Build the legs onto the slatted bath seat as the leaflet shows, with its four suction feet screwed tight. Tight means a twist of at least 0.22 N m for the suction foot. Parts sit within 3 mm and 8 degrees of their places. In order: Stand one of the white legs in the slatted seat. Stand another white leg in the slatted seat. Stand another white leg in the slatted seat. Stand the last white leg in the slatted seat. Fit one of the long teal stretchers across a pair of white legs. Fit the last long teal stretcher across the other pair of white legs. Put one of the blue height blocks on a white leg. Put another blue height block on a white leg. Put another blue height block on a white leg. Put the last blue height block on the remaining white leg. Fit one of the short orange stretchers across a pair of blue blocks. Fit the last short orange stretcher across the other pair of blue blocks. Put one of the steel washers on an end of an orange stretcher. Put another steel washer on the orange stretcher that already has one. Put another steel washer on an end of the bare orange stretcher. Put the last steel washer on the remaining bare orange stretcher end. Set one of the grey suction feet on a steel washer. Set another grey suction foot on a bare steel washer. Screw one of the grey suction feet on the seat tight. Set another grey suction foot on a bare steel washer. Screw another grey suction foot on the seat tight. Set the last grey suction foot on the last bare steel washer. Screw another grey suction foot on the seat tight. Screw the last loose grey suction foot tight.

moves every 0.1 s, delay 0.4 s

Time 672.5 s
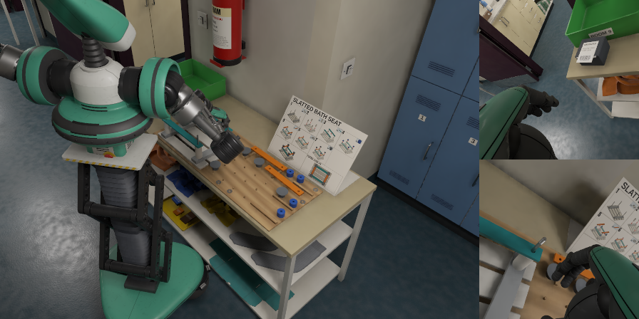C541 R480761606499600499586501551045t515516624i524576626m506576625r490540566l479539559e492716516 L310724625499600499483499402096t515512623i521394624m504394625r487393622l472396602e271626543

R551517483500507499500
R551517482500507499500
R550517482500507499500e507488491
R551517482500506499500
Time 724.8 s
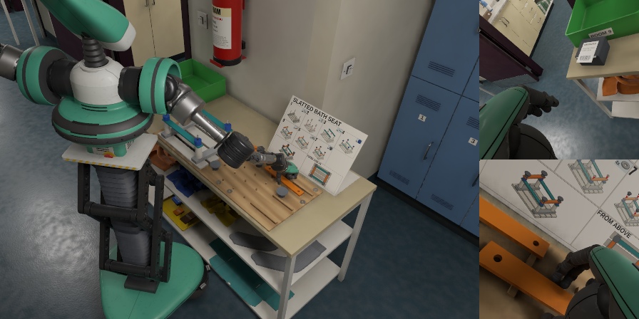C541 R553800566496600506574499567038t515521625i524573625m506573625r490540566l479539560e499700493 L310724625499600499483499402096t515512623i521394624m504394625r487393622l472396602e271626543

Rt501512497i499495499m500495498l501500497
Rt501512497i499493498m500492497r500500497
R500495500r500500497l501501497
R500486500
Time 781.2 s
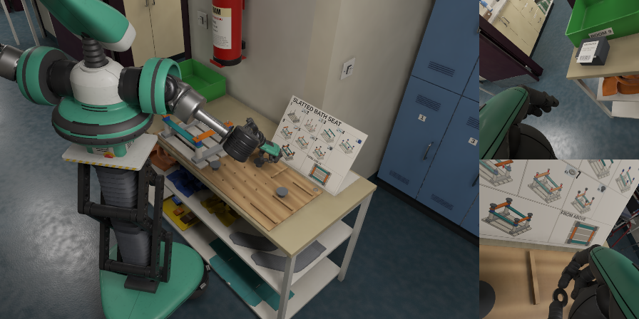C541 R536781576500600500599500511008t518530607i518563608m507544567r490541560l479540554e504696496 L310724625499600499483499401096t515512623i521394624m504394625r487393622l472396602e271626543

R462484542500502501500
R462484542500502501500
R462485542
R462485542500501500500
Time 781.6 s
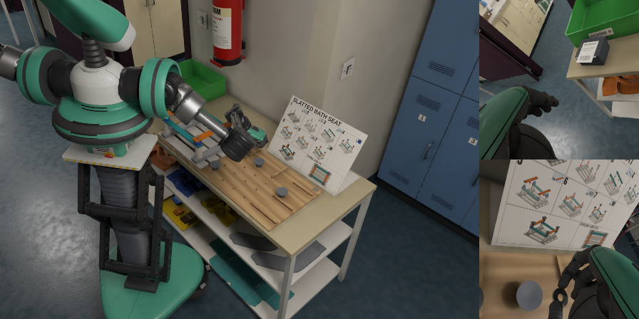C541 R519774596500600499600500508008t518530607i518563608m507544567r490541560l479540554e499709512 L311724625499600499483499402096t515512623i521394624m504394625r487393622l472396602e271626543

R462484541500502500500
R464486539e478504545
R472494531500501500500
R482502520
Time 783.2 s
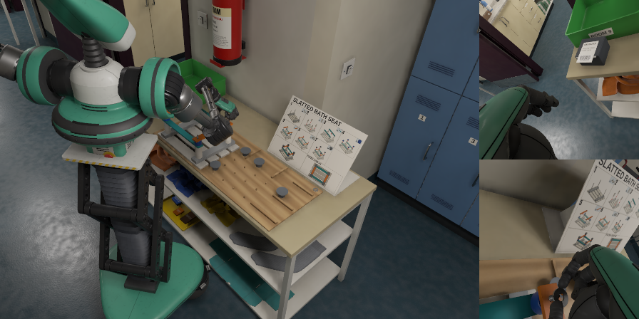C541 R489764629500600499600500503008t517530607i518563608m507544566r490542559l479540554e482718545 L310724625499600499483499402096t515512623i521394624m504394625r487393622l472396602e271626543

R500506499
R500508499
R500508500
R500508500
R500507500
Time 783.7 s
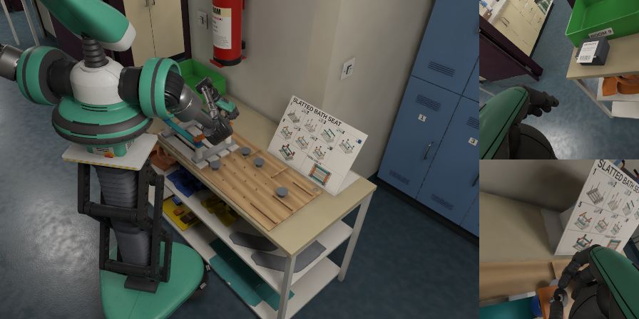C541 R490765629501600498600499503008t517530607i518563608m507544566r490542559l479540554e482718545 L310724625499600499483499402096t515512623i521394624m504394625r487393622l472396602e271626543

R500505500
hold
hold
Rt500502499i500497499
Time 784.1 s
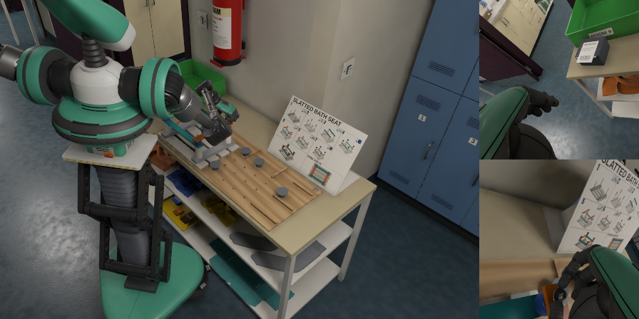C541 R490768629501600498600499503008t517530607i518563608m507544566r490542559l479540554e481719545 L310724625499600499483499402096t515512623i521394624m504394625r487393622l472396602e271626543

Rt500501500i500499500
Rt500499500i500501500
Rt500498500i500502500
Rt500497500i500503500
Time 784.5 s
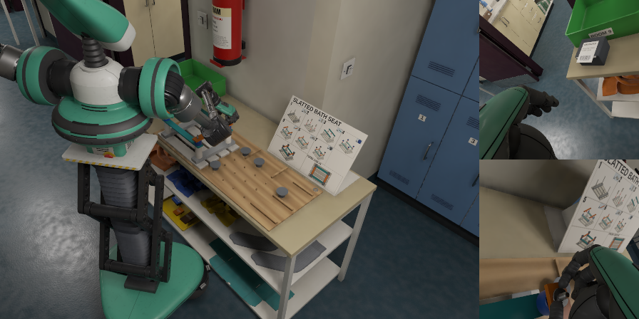C541 R490769629501600499600499503008t517530607i518563608m507544566r490542559l479540554e481719545 L310724625499600499483499402096t515512623i521394624m504394625r487393622l472396602e271626543

Rt500497500i500503500
Rt499494501i499506500m500500501r500500501l500500501
Ri499506500m500500504r500498503l500499502
Rt500497500i499506500m500500506r500498503l500499504
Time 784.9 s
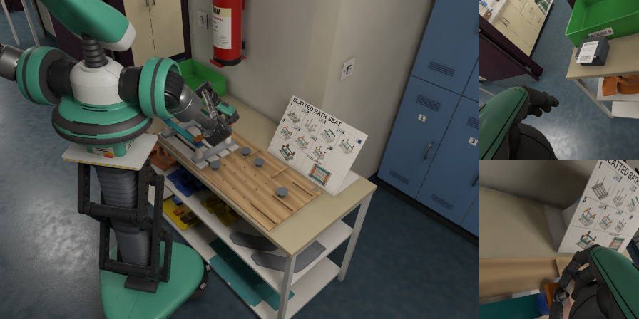C541 R490769629501600499600499503011t517528607i518564608m507544566r490542559l479540554e481719545 L310724625499600499483499402096t515512623i521394624m504394625r487393622l472396602e271626543

Ri499503500m500500506r500498503l500499504
Ri500499500r500500502
Ri500498500r500500502
R501498499500501499500t500499499i500499500m500500501r500500502l500500501
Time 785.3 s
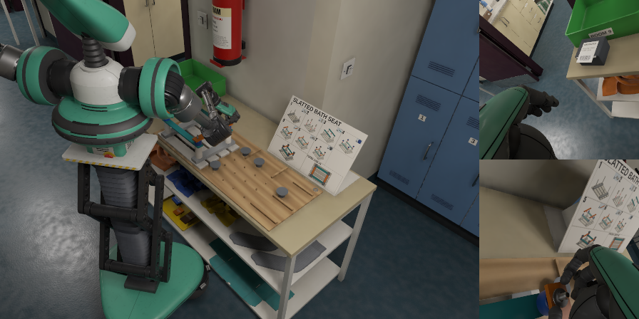C541 R490769629501600499600499503018t516524607i517570608m507544569r491540561l479540555e481719545 L310724625499600499483499402096t515512623i521394624m504394625r487393622l472396602e271626543

R505493496
R512488491500502500500i500501500r500501501
R526492480500503500500r499501501
R538499471500504500500t500500501
R545504466500505500500
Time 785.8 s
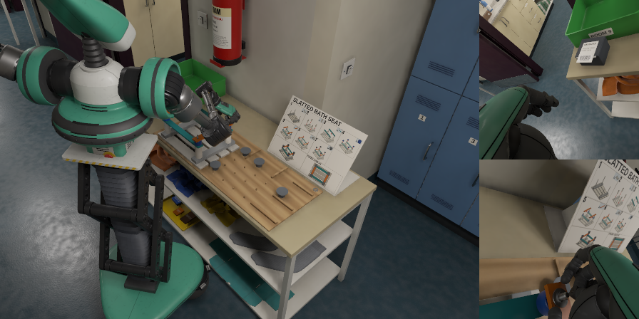C541 R490769629501600498600499503019t517523606i517570608m507544573r491539564l478539559e481719545 L310724625499600499483499402096t515512623i521394624m504394625r487393622l472396602e271626543

R546504465500506501500e523490468
R546504465500506500500e522487468
R545504465500506500500l501500500e520486469
R545504465500506500500
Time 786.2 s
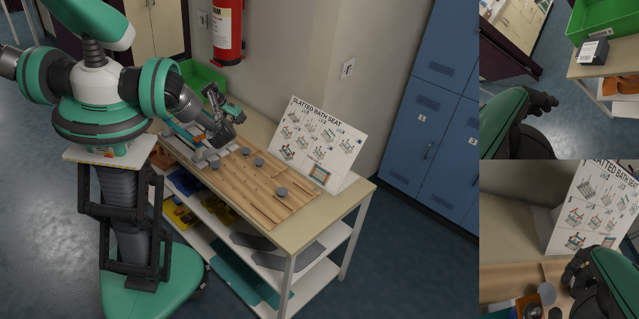C541 R499767622502600499600498499020t517522606i517571608m507544574r490540565l478539559e486718538 L310724625499600499483499402096t515512623i521394624m504394625r487393622l472396602e271626543

R545504465500506500500
R546504465500505500500
R545504465500505500500
R545504465500506500500
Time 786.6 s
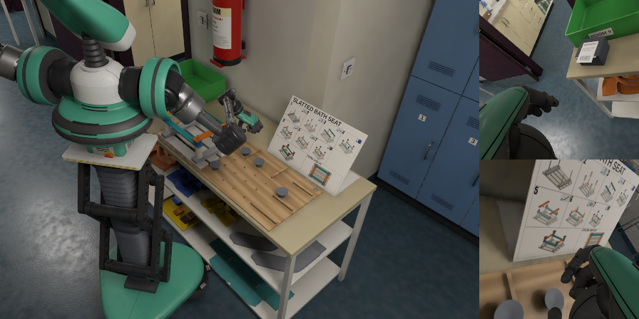C541 R520769606501600499599499490020t517522607i517571608m507544574r490540566l479539559e496712522 L310724625499600499483499402096t515512623i521394624m504394625r487393622l472396602e271626543

R545504465500506500500
R545503465500506499500e509484482
R545503466500505499500
R545504466501505500500
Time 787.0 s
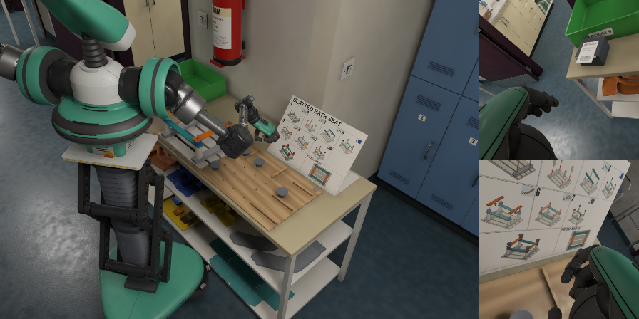C541 R538770591500600499598500482020t517522607i517571608m507544574r490540566l479539559e501706511 L311724625499600499483499402096t515512623i521394624m504394625r487393622l472396602e271626543

R545504465501506500500
R545504465500506499500
R545503465500506499500
R544504465500506500500e505493501
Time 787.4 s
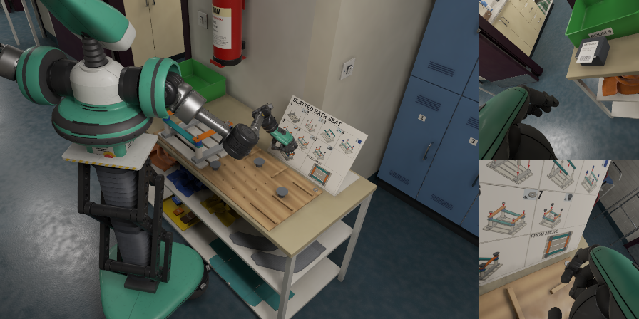C541 R556772577500600500597500475020t517522607i517571608m507544574r490540566l479539559e504701505 L310724625499600499483499402096t515512623i521394624m504394625r487393622l472396602e271626543

R542505467500505500500
R532509476500504499500
R520512485
R508509493
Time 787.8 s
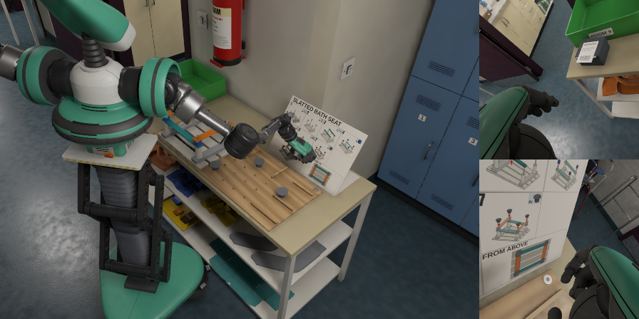C541 R573774564500600500595500468020t517522607i517571608m507544574r490540566l479539559e504699503 L310724625499600499483499402096t515512623i521394624m504394625r487393622l472396602e271626543

hold
hold
hold
R500501500 L500500500
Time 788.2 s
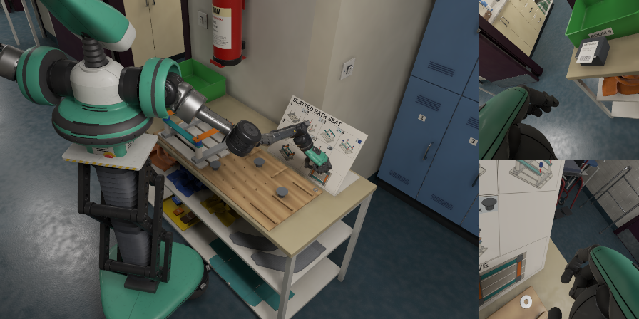C541 R586777554500600500593500463020t517522607i517571608m507544574r490540566l479539559e505698506 L311724625499600499483499402096t515512623i521394624m504394625r487393622l472396602e271626543

R500506500e495513503 L500505500e499508499
R500514500e490529504 L500514500e498518498
R499523500e487541506 L500522500e498526499
R499525501500500500500e487543507 L500525500e498528499
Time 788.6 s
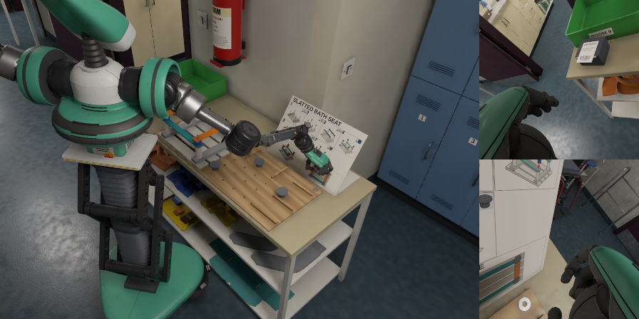C541 R587778553501600500593500463020t517522607i517571608m507544574r490540566l479539559e505699507 L310724625499600499483499402096t515512623i521394624m504394625r487393622l472396602e271626543

R500523501e487540508 L500523500e500525499
R500517501e488538507 L501517500e502519498
R500509500e488530506 L500508500e503510497
R500502500500500500500e492516505
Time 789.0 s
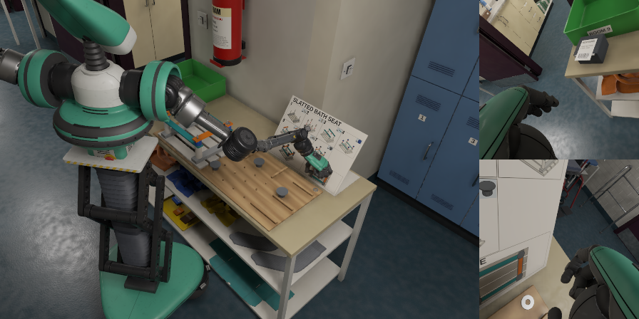C541 R587784553500600500593500463020t517522607i517571608m507544574r490540566l479539559e502708508 L310729625499600499483499402096t515512623i521394624m504394625r487393622l472396602e270632543

Re497504503
hold
hold
R502507502
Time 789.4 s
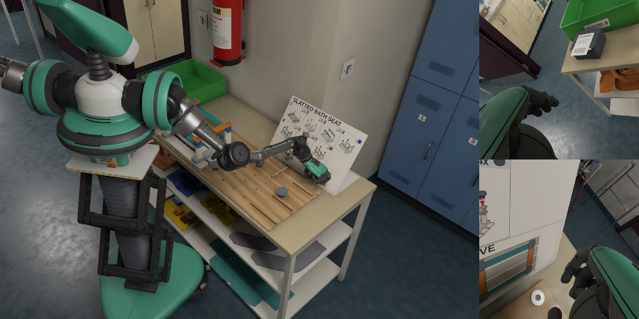C541 R587791553500600500593500462020t517522607i517571608m507544574r490540566l479539559e497724511 L311737625499600499483499401096t515512623i521394624m504394625r487393622l472396602e270641542

R504514502500499500500
R505517502500498500500
R505516502
R503510502
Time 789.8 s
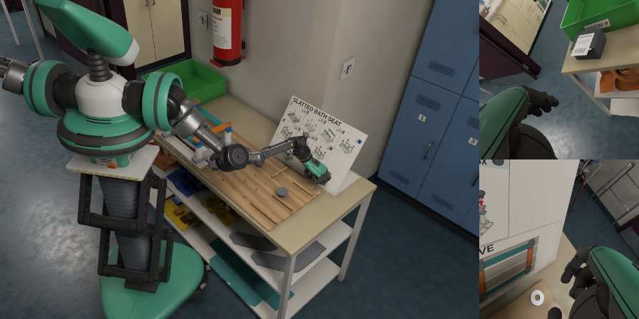C541 R587791553500600500593500462020t517522607i517571608m507544574r490540566l479539559e496725513 L310736625499600499483499401096t515512623i521394624m504394625r487393622l472396602e270640542

hold
hold
hold
R501510499500499500500
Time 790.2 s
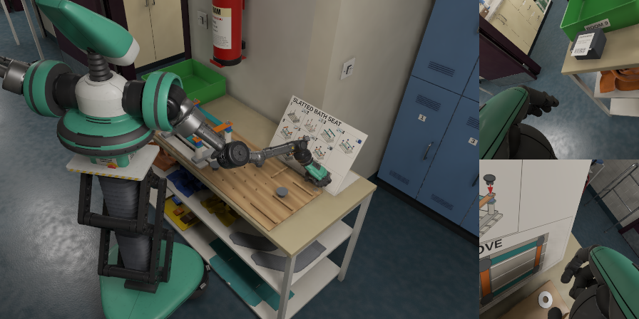C541 R589797554500600500593500464020t517522607i517571608m507544574r490540566l479539559e497724517 L310736625499600499483499401096t515512623i521394624m504394625r487393622l472396602e270640542

R502519499
R501521499
R500516500500500499500
R499509500
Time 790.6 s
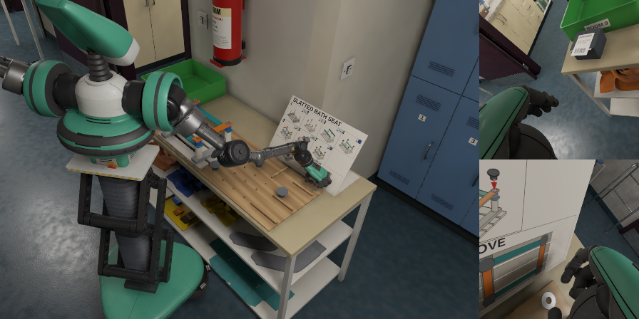C541 R589798554500600501593500464020t517522607i517571608m507544574r490540566l479539559e497724518 L310736625499600499483499401096t515512623i521394624m504394625r487393622l472396602e270640542

hold
hold
Rt501503500i500498501
Rt501505500i500496501
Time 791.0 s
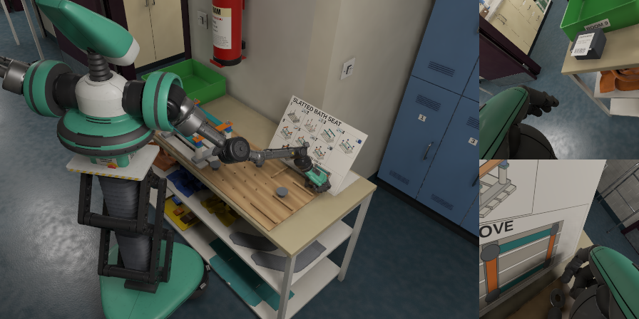C541 R590805554500600500594500465020t517522607i517571607m507544574r490540566l479539559e497724522 L311736625499600499483499401096t515512623i521394624m504394625r487393622l472396602e270640542

Ri500495500
hold
Ri501495500
Rt500501500i501496500
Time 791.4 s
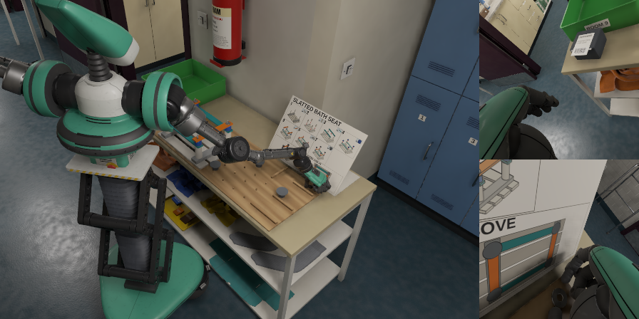C541 R590805554501600500594499465017t517525606i517571608m507544574r490540566l479539559e497724523 L310736625499600499483499401096t515512623i521394624m504394625r487393622l472396602e270640542

Rt500502500i500496500
Rt500503500i500496500
Ri500496501
R500502499t500504501i500496501
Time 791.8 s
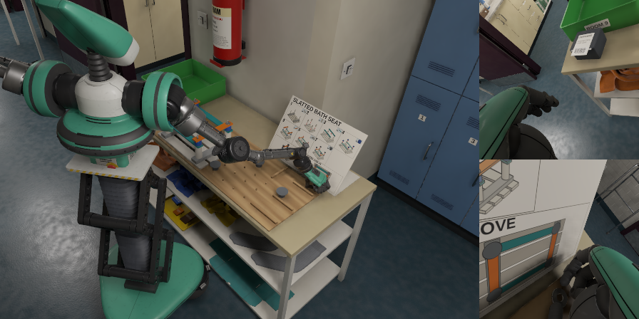C541 R590805554501600500594499465012t517528606i518566607m507544574r490540566l479539559e497724523 L310736625499600499483499401096t515512623i521394624m504394625r487393622l472396602e270640542

Rt500499500i500499500
Rt500502499i500498499m500500498r500500499l500500499
Rt500503498m500500497r500500497l500500497
R499499499i500497499m500500497
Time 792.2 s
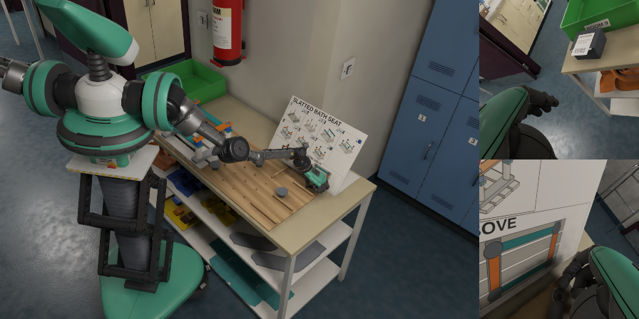C541 R590805554501600501594499465009t517529606i518563608m507544574r490540566l479539559e497724523 L310736625499600499483499401096t515512623i521394624m504394625r487393622l472396602e270640542

R500495499m500500497r500500497
R500489500m500500497r500500497l501501498
R501484500
R500480500m500500497r500501498l500501498
R500479500
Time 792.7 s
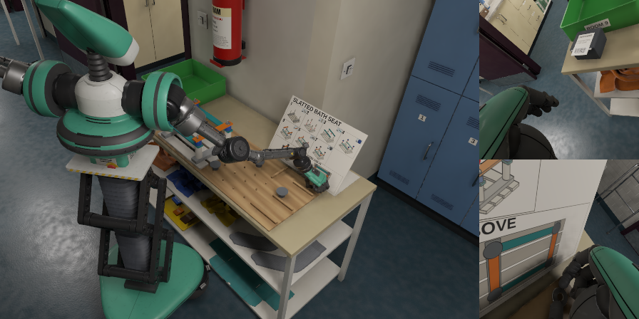C541 R589805554501600500594499465008t517530606i518563608m507544571r490540563l478539557e497725522 L310737625499600499483499401096t515512623i521394624m504394625r487393622l472396602e270640542

R500485500
hold
hold
Ri501496498r500501499l501500499
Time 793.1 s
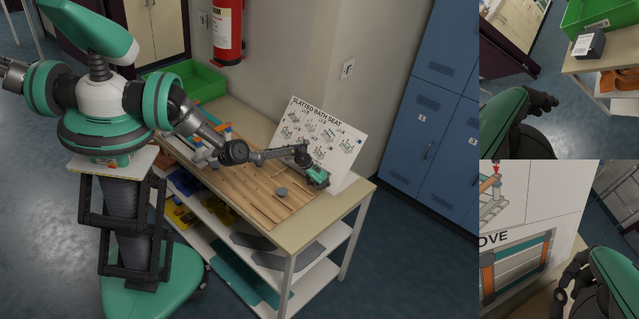C541 R590799554501600500594499465008t517530606i518563608m507544568r490540560l479540555e497725518 L310736625499600499483499401096t515512623i521394624m504394625r487393622l472396602e270640542

R498500501
R490497503500497500500
R479495506500495500500
R465491511500492500500
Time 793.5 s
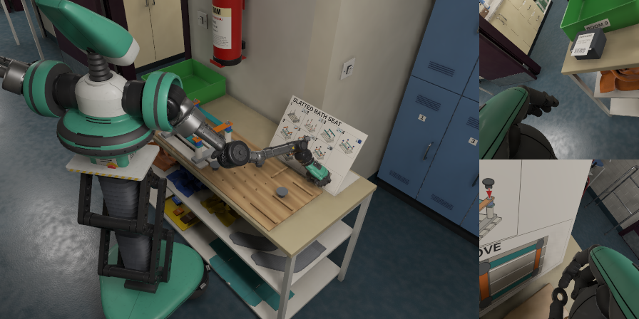C541 R589796554501600500594499465008t517530606i518563608m507544566r490541560l478541554e497724516 L310736625499600499483499401096t515512623i521394624m504394625r487393622l472396602e270640542

R456488514500490500500e483508468
R450487516500488501500e482506467
R448487517500488501500e483504471
R448487517500488501500
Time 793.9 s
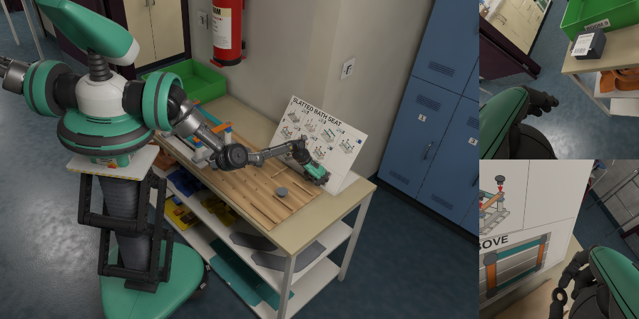C541 R586795555501600500595499468008t517530607i518563608m507544566r490541559l479541553e495726512 L311736625499600499483499401096t515512623i521394624m504394625r487393622l472396602e270640542

R449487517500488501500
R449487517500488501500
R448487517500488501500
R448487517500488501500e490499485
